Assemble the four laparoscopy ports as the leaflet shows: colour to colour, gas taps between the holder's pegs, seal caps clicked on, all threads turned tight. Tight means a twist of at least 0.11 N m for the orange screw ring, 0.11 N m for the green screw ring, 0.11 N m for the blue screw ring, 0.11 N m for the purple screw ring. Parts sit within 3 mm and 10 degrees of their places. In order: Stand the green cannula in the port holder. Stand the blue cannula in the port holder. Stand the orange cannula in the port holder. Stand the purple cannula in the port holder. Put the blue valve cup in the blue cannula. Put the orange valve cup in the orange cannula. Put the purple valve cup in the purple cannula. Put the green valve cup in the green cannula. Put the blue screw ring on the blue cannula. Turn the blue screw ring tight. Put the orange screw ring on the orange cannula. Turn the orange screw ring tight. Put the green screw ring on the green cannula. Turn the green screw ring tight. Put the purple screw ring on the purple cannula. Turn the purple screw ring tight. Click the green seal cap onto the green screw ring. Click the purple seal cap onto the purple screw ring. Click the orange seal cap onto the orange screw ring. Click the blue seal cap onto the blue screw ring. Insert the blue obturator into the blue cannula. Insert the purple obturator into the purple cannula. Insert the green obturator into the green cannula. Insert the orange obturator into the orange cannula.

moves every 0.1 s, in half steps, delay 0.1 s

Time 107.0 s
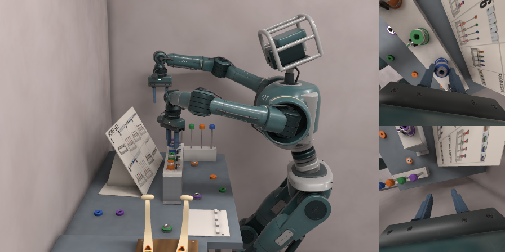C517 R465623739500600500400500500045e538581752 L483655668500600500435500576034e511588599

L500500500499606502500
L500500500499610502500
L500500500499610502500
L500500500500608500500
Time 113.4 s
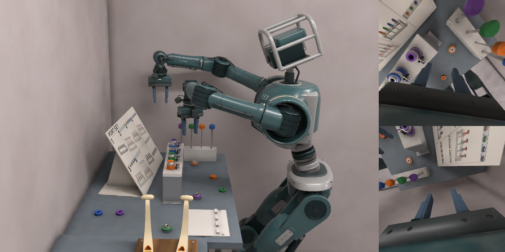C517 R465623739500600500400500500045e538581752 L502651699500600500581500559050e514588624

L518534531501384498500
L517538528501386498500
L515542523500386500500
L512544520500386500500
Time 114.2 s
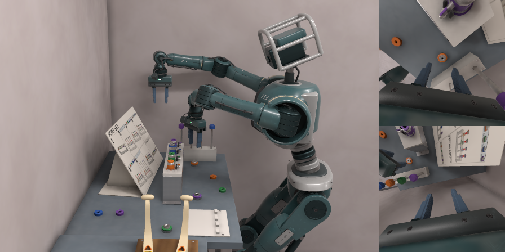C517 R465623739500600500400500500045e538581752 L507669708500600500433500574050e518592637

L502546501500422500500
L500540500502460501500
L500526500
L500512500500498500500
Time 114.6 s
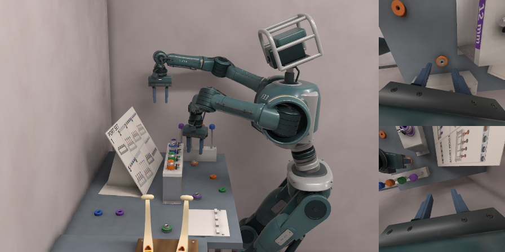C517 R465623739500600500400500500045e538581752 L508678709500600500406500535050e519595640

hold
hold
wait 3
L500520500
L500540500
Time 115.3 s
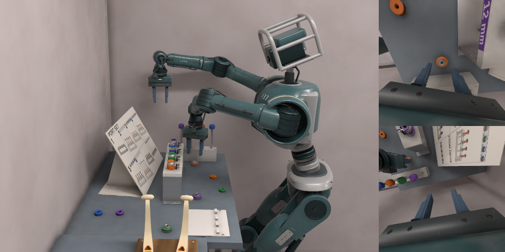C517 R465623739500600500400500500045e538581752 L508679709500600500406500535050e519596640

L499554502500498500500
L499554502
L502542501
L500524500e498524499
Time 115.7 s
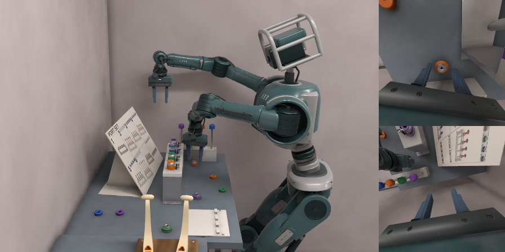C517 R465623739500600500400500500045e538581752 L508689709500600500406500534050e519602642

L500510500
hold
hold
L500500500
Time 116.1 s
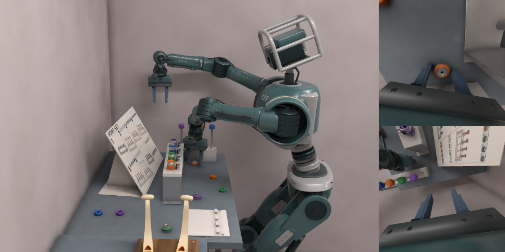C517 R465623739500600500400500500045e538581752 L508692709500600500406500534050e519605642

L500500500501500498474
hold
hold
hold
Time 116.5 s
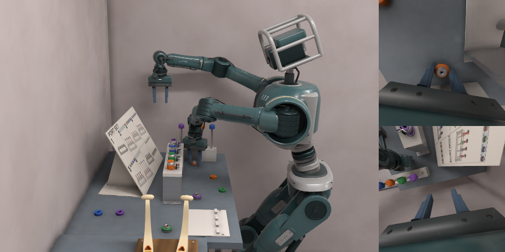C517 R465623739500600500400500500045e538581752 L508692709500600500406500534035e519606641

hold
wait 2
L500492500
L500478500
L500454500500496500500
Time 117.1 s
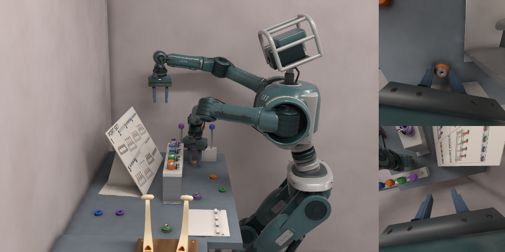C517 R465623739500600500400500500045e538581752 L508691709500600500406500534034e519605641

L499432497500492500500
L496404488500488500500
L493390474498484499500
L488388450498484499500
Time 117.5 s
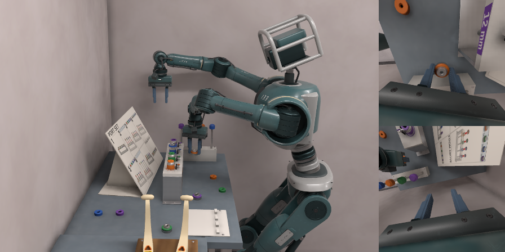C517 R465623739500600500400500500045e538581752 L507674707500600501404500528034e518596638

L479394427500484500500
L473412405501482498500
L468432391499482497500
L466450381498484499500
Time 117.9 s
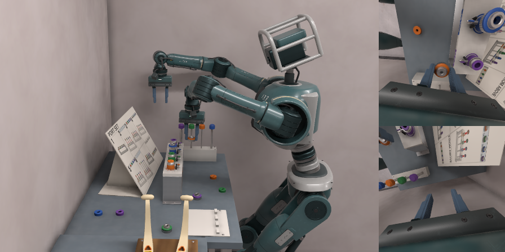C517 R465623739500600500400500500045e538581752 L503654691500600501401500515034e516581622

L462458373498484499500
L463464371500482500500
L462466373500482500500
L462466373498482499500
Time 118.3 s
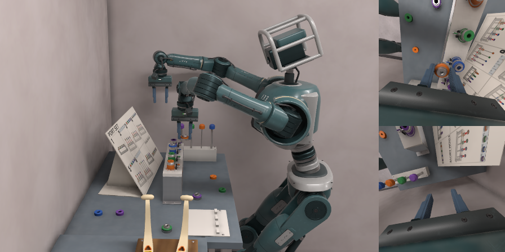C517 R465623739500600500400500500045e538581752 L495645664499600501400499502034e516574597

L461464375498484499500
L463464376500484500500
L464472380500484500500
L471502405498486499500
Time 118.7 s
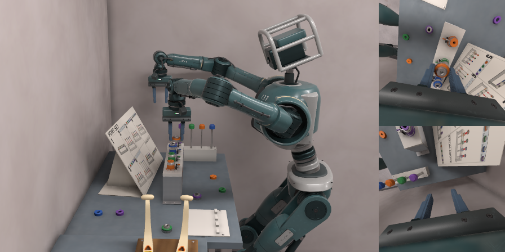C517 R465623739500600500400500500045e538581752 L487637637500600501401500490034e523572574

L480532432498488499500
L490542466498492499500
L496536490
L498520499
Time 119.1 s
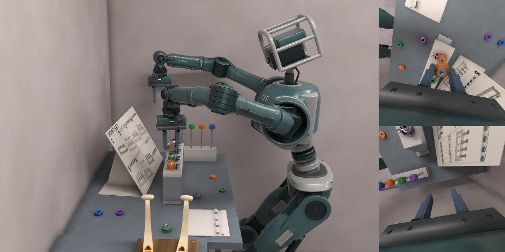C517 R465623739500600500400500500045e538581752 L484643625500600500402500482034e526576564

L499508502
hold
hold
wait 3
L501518498e498500499
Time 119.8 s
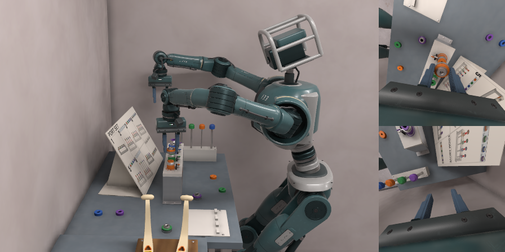C517 R465623739500600500400500500045e538581752 L484645625500600500402500483034e526577564

L501536496e496506499
L501538498
L500530500
L500520500
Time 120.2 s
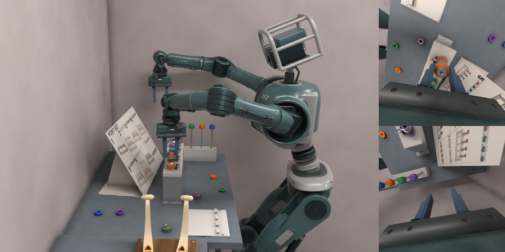C517 R465623739500600500400500500045e538581752 L484650625500600500402500483034e525579564

L500512500
L500506500
L500506500
hold
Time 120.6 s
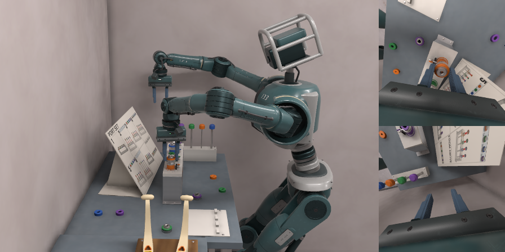C517 R465623739500600500400500500045e538581752 L484653625500600500402500483034e524580565

hold
hold
L500502500
L498506499500508500500
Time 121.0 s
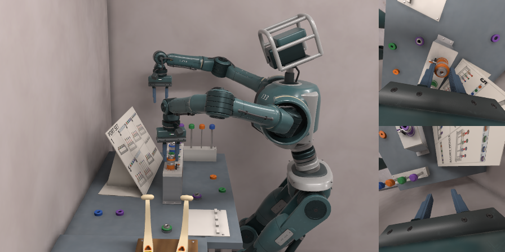C517 R465623739500600500400500500045e538581752 L484654625500600500402500483034e524580565

L500506500500548500500
L500502500499592502500
L500502500501614503500
L500502500500620500500e499510497
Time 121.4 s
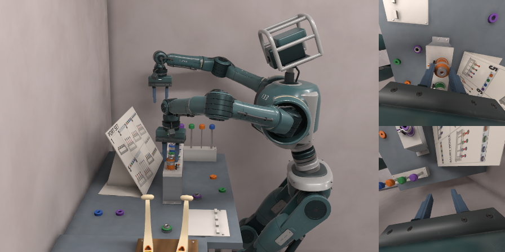C517 R465623739500600500400500500045e538581752 L484655625500600500404500527034e524582564

L499502502500618500500
L499502502499618502500
L500502500499620502500
L502502501500620500500e499508497
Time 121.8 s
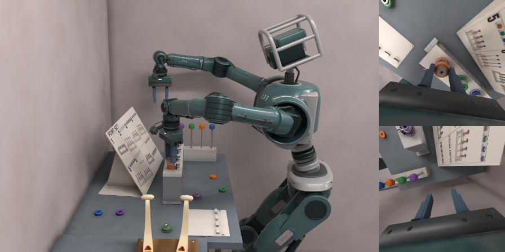C517 R465623739500600500400500500045e538581752 L483655625500600500458500591034e524584563

L502502501500620500500
L502502501500618500500
L503502499500618500500
L503502499500620500500e500510496
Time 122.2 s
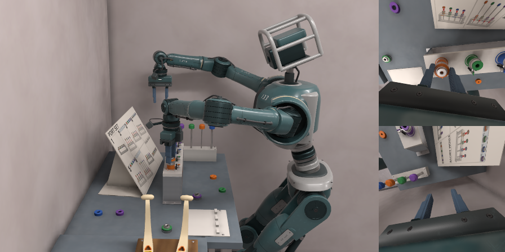C517 R465623739500600500400500500045e538581752 L484655625500600500542500591034e523587563

L503502499500620500500
L503502499500618500500e498508499
L503502499500618500500
L501502498500618500500
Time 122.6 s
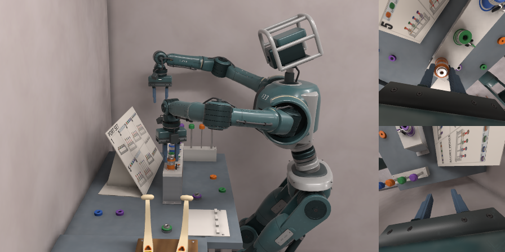C517 R465623739500600500400500500045e538581752 L484655625499600500597500525034e523589562

L501502498500620500500e500502500
L501502496499618502500
L501502496499618502500
L501502498497620501500
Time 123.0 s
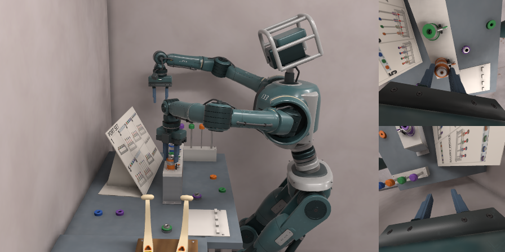C517 R465623739500600500400500500045e538581752 L484655625499600501582501443034e523590562

L501502498497620501500
L499502497500618500500e501502498
L499502497500618500500
L499502497499620502500
